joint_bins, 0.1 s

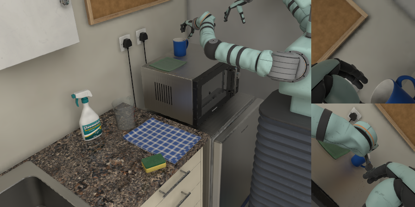R joints 114 59 -64 113 -129 119 -141, 396 -87 481, 0 0 -100, 100 0 0, 81, tips 13 -10 103, 18 89 104, 3 90 105. L joints 91 18 -58 59 49 -65 73, 679 -67 385, 49 -12 -86, -84 21 -50, 40, tips 13 -13 105, 18 -66 105, 3 -66 105. Torso joints 382. Camera -274 1296 871, 59 -65 -49, -77 -64 -7

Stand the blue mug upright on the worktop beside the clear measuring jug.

128 128 128 128 128 128 128 255 128 128 128 128 128 128 128 128 128 125 125 126 122 119 137 129 96 128 128 128 128 129 128 128 129 128 128
